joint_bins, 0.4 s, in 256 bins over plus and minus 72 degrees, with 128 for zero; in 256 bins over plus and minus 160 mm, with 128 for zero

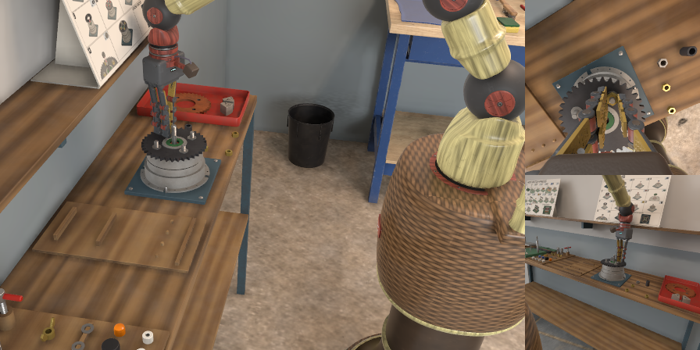R joints 7 35 24 66 2 56 18, 717 -48 122, 0 0 -100, -43 -90 0, 16. Torso joints 246. Base. Camera 373 1166 800, 7 -84 -54, -99 -12 6

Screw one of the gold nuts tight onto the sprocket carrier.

128 128 128 128 128 129 128 60 128 128 128 128
